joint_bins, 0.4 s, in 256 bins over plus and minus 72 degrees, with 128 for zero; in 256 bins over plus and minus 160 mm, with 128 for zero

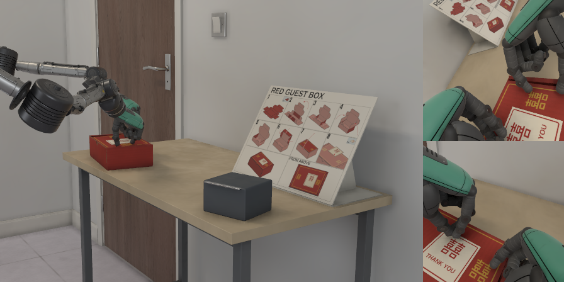R joints 62 15 -72 85 36 -53 64, 535 132 833, -8 41 -91, 97 24 2, 21, tips 15 22 125, 15 71 125, 6 44 74, -10 40 66, -22 39 60. L joints 58 60 -61 95 77 -45 -6, 562 229 840, 3 -7 -100, -82 57 -7, 0, tips 15 -41 124, 24 -50 125, 6 -50 125, -10 -41 60, -22 -40 54. Torso joints 240. Base. Camera 223 -1541 1146, 33 93 -18, 94 -33 1

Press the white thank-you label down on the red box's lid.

128 128 128 128 128 128 128 61 128 129 127 128 129 128 128 128 128 128 128 128 128 128 128 128 125 127 128 125 129 130 0 129 122 125 127 131 127 128 131 126 128 128 129 128 128 128 128 128 128 128
